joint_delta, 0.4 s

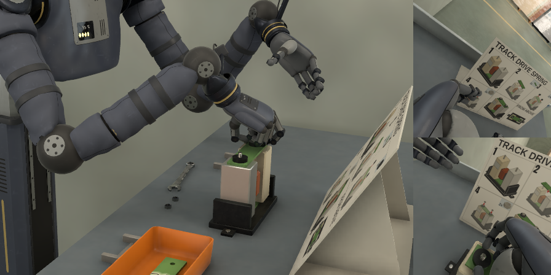R joints 37 12 -33 102 34 -83 31, 553 -1 134, -11 32 -94, 95 32 0, 17, tips 18 24 108, 18 67 108, 7 45 62, -10 43 56, -22 41 51. L joints 27 14 -2 118 40 -86 88, 577 125 264, 27 -90 -33, -80 -40 44, 96, tips 15 12 123, 21 -106 124, 4 -106 125, -13 -107 122, -28 -104 102. Torso joints 723. Base. Camera 1103 -1195 585, -46 83 -32, 87 50 3

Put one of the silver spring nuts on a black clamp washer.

R500500500500500500500507t499496499i499506500m500499508r500498505l500498505 B500500500
